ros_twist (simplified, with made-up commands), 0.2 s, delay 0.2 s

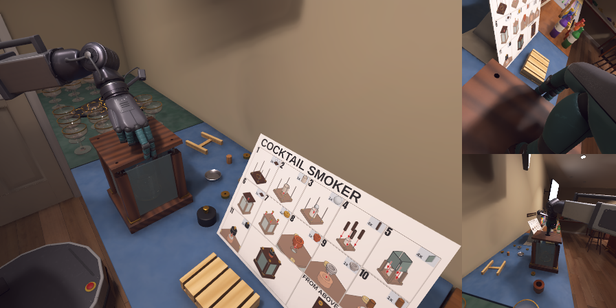R 385 -592 1090, 2 0 -100, -25 -97 -1, 69, tips 14 4 123, 25 87 123, 7 88 123, -8 29 64, -17 31 56. Base. Camera 71 -1134 1457, 64 52 -56, 61 -79 -2

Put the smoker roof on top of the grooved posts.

twist: {linear: {x: 0.000, y: 0.000, z: -0.005}, angular: {x: 0.00, y: 0.00, z: 0.00}}
gripper: {position: 0.054}
thumb: {thumb_x: 0.000, thumb_y: 0.000, thumb_z: 0.000}
index: {index_x: 0.000, index_y: 0.000, index_z: 0.000}
middle: {middle_x: 0.000, middle_y: 0.000, middle_z: 0.000}
ring: {ring_x: 0.000, ring_y: 0.000, ring_z: 0.000}
little: {little_x: 0.000, little_y: 0.000, little_z: 0.000}
cmd_vel: {linear: {x: 0.000, y: 0.000}, angular: {z: 0.00}}
